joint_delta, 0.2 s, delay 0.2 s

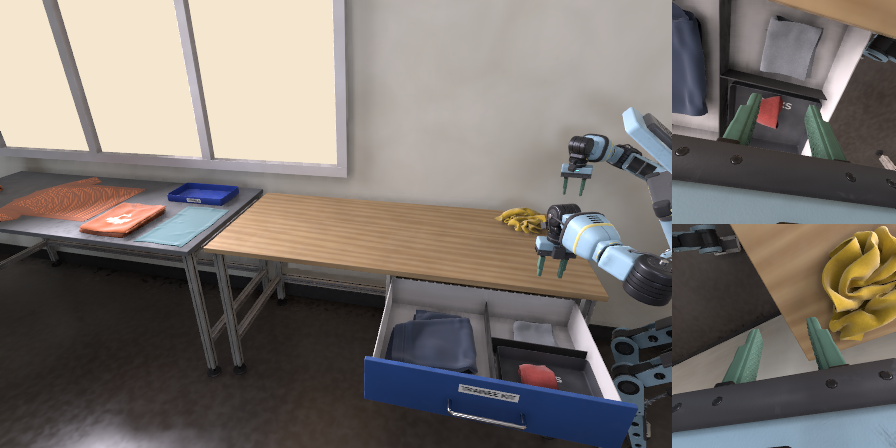R joints 128 59 -76 117 106 -108 -31, 427 -285 388, -6 -1 -100, 100 3 -6, 50. L joints 125 66 -87 119 95 -96 -20, 441 321 311, -1 0 -100, -95 -30 0, 50. Torso joints 359. Base. Camera 455 1591 1031, 49 -76 -44, -85 -53 -3

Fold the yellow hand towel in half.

R498504498482492499510500 B500500500
